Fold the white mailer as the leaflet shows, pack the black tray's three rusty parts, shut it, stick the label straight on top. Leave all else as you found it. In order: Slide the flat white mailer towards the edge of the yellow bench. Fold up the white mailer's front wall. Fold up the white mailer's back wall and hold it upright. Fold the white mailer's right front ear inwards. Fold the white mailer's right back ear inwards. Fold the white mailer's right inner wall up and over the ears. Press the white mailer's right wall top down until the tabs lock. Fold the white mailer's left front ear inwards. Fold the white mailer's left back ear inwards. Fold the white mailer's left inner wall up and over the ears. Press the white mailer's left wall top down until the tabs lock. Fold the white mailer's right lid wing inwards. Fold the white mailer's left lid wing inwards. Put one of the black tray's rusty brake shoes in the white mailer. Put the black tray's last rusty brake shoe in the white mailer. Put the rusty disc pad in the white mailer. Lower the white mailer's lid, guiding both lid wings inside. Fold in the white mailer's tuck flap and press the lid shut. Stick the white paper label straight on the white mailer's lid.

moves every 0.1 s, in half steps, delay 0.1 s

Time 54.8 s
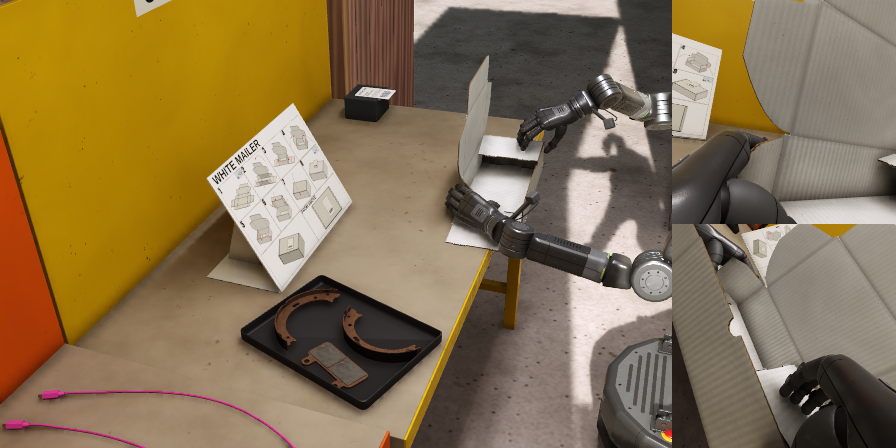C532 R623735720467592522409474469059t518512625i520586625m504586625r488581622l473583609e719730759 L575748674507541591581551471089t535504624i521400625m504399625r488399622l472399604e660752592

R481512533506440468500t497500500i500496500l500498500 Lt480514496
R474508528498456479500t495499500i500499500 Lt479514496
R480508519498478490500 Lt476514496i501505502
Rt498496500i500505500m500503501r500508500l500508500 Lt479515496
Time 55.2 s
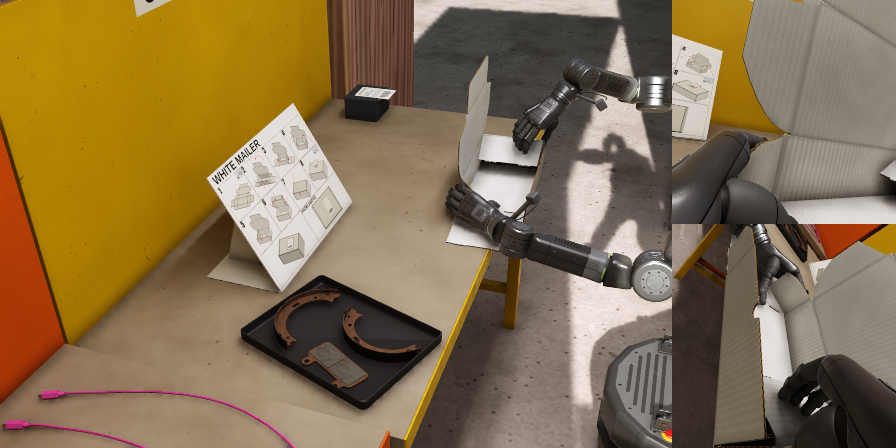C532 R621736724477596516422492438055t516512625i521581625m504583625r488579622l473580609e714720764 L575748674506541591581551472089t535504624i521399625m504399625r488399622l472399604e660752593

Rt499494500i500507500m500505501r500511500l500509500 Lt477514496
Rm500505501 Lt480514496i501507502
Rm500503501r500503500l500502500 Lt476513496
Lt477513496i501508501
